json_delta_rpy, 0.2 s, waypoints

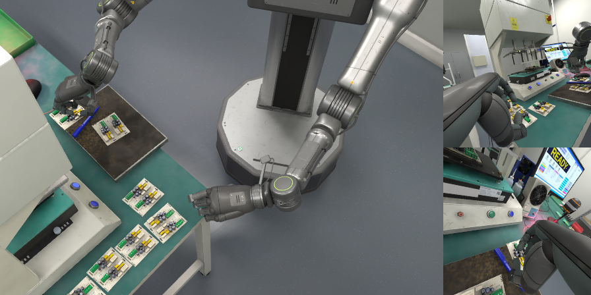R 506 -635 84, 0 1 -100, 13 -99 -1, 9, tips 21 37 128, 21 75 130, 7 52 88, -12 48 79, -25 46 71. L 713 -198 109, -11 -66 -75, -51 68 -53, 14, tips 20 -33 128, 21 -79 129, 7 -52 89, -12 -48 79, -26 -47 71. Camera 1240 -37 1329, -49 -10 -86, -21 98 1

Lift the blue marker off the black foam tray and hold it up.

{"right": {"position": {"x": 0.9, "y": -2.8, "z": -17.5}, "rotation": {"roll": -0.3, "pitch": 0.5, "yaw": -7.2}, "grip": 0.07, "thumb": {"thumb_x": 0.1, "thumb_y": -0.2, "thumb_z": 0.0}, "index": {"index_x": 0.0, "index_y": 0.4, "index_z": -0.1}, "middle": {"middle_x": 0.0, "middle_y": 0.4, "middle_z": 0.0}, "ring": {"ring_x": -0.5, "ring_y": 0.0, "ring_z": 0.0}, "little": {"little_x": 0.4, "little_y": 0.4, "little_z": -0.1}}, "left": {"position": {"x": -0.6, "y": -41.1, "z": -3.2}, "rotation": {"roll": -3.6, "pitch": -1.7, "yaw": -4.9}, "thumb": {"thumb_x": -0.1, "thumb_y": 0.9, "thumb_z": -0.1}, "index": {"index_x": 0.0, "index_y": -0.2, "index_z": 0.0}, "middle": {"middle_x": -0.1, "middle_y": -0.5, "middle_z": 0.0}, "ring": {"ring_x": 0.0, "ring_y": 0.0, "ring_z": -0.3}, "little": {"little_x": 0.3, "little_y": 0.0, "little_z": 0.2}}}
